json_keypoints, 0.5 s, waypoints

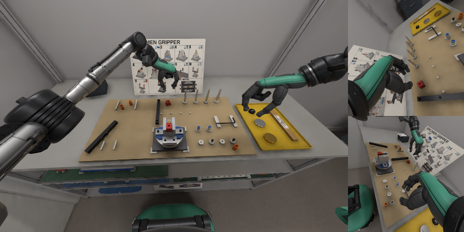R 405 -284 184, -24 24 -94, 71 70 0, 25, tips 15 26 124, 24 67 125, 6 67 126, -10 40 66, -21 39 60. L 631 -7 132, 1 -4 -100, -25 97 -4, 28, tips 15 -25 125, 24 -68 126, 6 -68 125, -10 -40 66, -22 -39 59. Base. Head -3 40. Camera 147 -5 455, 67 -4 -74, -5 -100 1
{"right": {"points": [433.6, -312.4, 297.2, 388.6, -299.8, 184.3, 421.0, -267.9, 184.1], "thumb": [15.1, 26.4, 124.1], "index": [24.0, 66.8, 125.0], "middle": [6.1, 66.8, 125.7], "ring": [-10.1, 40.4, 65.9], "little": [-21.1, 39.2, 59.6]}, "left": {"points": [629.5, -2.2, 251.6, 625.2, 16.5, 130.7, 637.2, -30.1, 132.7], "thumb": [15.0, -25.2, 124.5], "index": [23.9, -68.3, 125.6], "middle": [6.1, -68.4, 125.2], "ring": [-9.5, -39.9, 66.3], "little": [-21.5, -39.1, 59.3]}, "base": [0.0, 0.0, 0.000], "head": [-0.052, 0.696]}

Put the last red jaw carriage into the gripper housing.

{"right": {"points": [433.5, -312.3, 297.3, 388.6, -299.7, 184.4, 421.0, -267.8, 184.2], "thumb": [14.4, 26.1, 124.1], "middle": [6.0, 66.4, 125.7], "ring": [-10.2, 40.4, 66.0], "little": [-21.6, 39.5, 59.4]}, "left": {"points": [629.5, 5.3, 159.9, 624.3, 23.7, 39.0, 638.1, -22.3, 41.0], "thumb": [15.1, -25.6, 124.6], "index": [23.9, -68.4, 125.6], "middle": [6.1, -68.5, 125.1], "ring": [-9.6, -39.9, 66.4], "little": [-21.3, -38.7, 59.2]}, "base": [0.2, 0.0, 0.000]}
